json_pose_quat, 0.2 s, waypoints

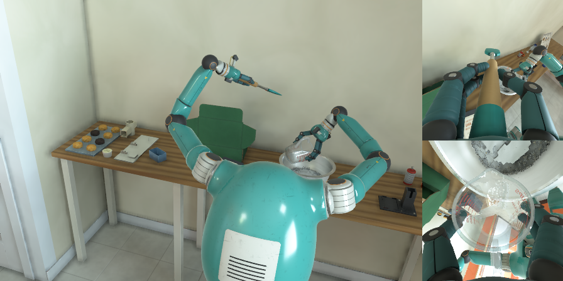R 537 -71 211, -19 56 -81, -67 -67 -31, 94, tips 0 -56 146, 12 57 147, -12 54 147. L 548 214 503, 65 -61 -46, -59 -78 22, 11, tips 0 15 145, 12 -14 146, -12 -13 146. Base. Camera -1079 -153 1027, 85 28 -45, 33 -94 3
{"right": {"position": [0.537, -0.071, 0.211], "rotation": [0.241, -0.895, 0.324, 0.192], "gripper": 0.094, "thumb": [0.000, -0.056, 0.146], "index": [0.012, 0.057, 0.147], "middle": [-0.012, 0.054, 0.147]}, "left": {"position": [0.548, 0.214, 0.503], "rotation": [0.251, 0.825, -0.217, 0.457], "gripper": 0.011, "thumb": [0.000, 0.015, 0.145], "index": [0.012, -0.014, 0.146], "middle": [-0.012, -0.013, 0.146]}, "base": [0.000, 0.000, 0.000]}

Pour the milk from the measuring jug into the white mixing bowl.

{"right": {"position": [0.532, -0.069, 0.217], "rotation": [0.222, -0.912, 0.306, 0.161], "gripper": 0.079, "thumb": [0.000, -0.020, 0.142], "index": [0.012, 0.028, 0.146], "middle": [-0.012, 0.025, 0.145]}, "left": {"rotation": [0.259, 0.830, -0.199, 0.453], "gripper": 0.000, "thumb": [0.000, -0.016, 0.127], "index": [0.012, 0.016, 0.128], "middle": [-0.012, 0.009, 0.136]}}
